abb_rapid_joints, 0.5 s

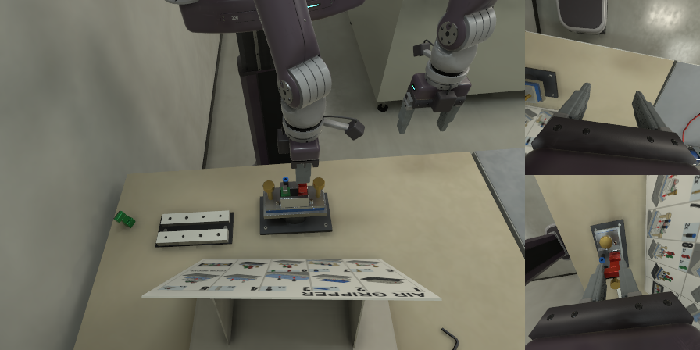R joints -25 48 24 79 -1 30 122, 465 -3 198, 0 -1 -100, 99 -11 0, 26. L joints 16 42 19 111 1 7 -23, 386 280 192, 1 0 -100, 12 99 0, 76. Torso joints 943. Base. Camera 837 -75 719, -59 -2 -81, 11 99 -10
T_ROB_R: MoveAbsJ [-24.8,47.9,23.7,78.6,-1.0,29.8,121.8], vmax, fine, tool0;
T_ROB_R: g_MoveTo 25.7;
T_ROB_L: MoveAbsJ [15.6,42.5,18.6,111.0,1.1,7.5,-23.4], vmax, fine, tool0;
T_ROB_L: g_MoveTo 75.8;
Set_torso [943.4];
Set_base [0.0,0.0,0.0];

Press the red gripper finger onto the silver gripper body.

T_ROB_R: MoveAbsJ [-24.7,50.7,23.9,76.6,-1.0,28.8,121.8], vmax, fine, tool0;
T_ROB_R: g_MoveTo 0.4;
T_ROB_L: MoveAbsJ [15.6,42.8,18.5,110.6,1.0,7.9,-23.2], vmax, fine, tool0;
